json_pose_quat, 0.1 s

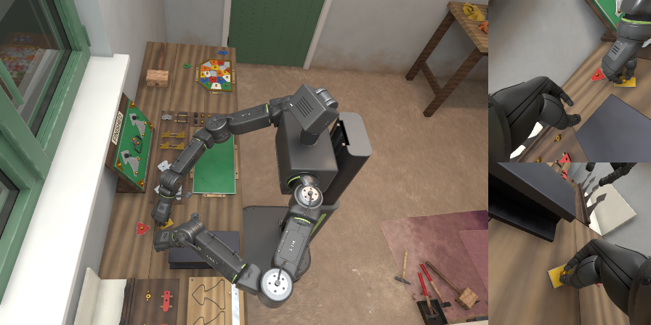R 564 160 20, 0 0 -100, 39 92 -1, 2, tips 12 28 105, 13 49 106, 5 36 62, -8 34 55, -18 33 50. L 538 296 141, 0 0 -100, -98 18 0, 10, tips 13 -24 105, 13 -56 105, 5 -36 62, -8 -34 56, -18 -33 50. Base. Camera 406 711 1251, -11 -57 -81, -99 4 11
{"right": {"position": [0.564, 0.160, 0.020], "rotation": [0.001, -0.200, -0.980, 0.003], "gripper": 0.002, "thumb": [0.012, 0.028, 0.105], "index": [0.013, 0.049, 0.106], "middle": [0.005, 0.036, 0.062], "ring": [-0.008, 0.034, 0.055], "little": [-0.018, 0.033, 0.050]}, "left": {"position": [0.538, 0.296, 0.141], "rotation": [0.001, 0.641, -0.767, -0.001], "gripper": 0.010, "thumb": [0.013, -0.024, 0.105], "index": [0.013, -0.056, 0.105], "middle": [0.005, -0.036, 0.062], "ring": [-0.008, -0.034, 0.056], "little": [-0.018, -0.033, 0.050]}, "base": [0.000, 0.000, 0.000]}

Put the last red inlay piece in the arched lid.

{"right": {"position": [0.564, 0.161, 0.021], "gripper": 0.000, "thumb": [0.013, 0.036, 0.102], "index": [0.014, 0.041, 0.102], "middle": [0.005, 0.036, 0.059], "ring": [-0.008, 0.034, 0.052], "little": [-0.018, 0.033, 0.048]}, "left": {"position": [0.539, 0.296, 0.141], "rotation": [0.000, 0.641, -0.767, -0.002], "index": [0.012, -0.055, 0.105], "middle": [0.005, -0.037, 0.063], "ring": [-0.008, -0.033, 0.056]}}
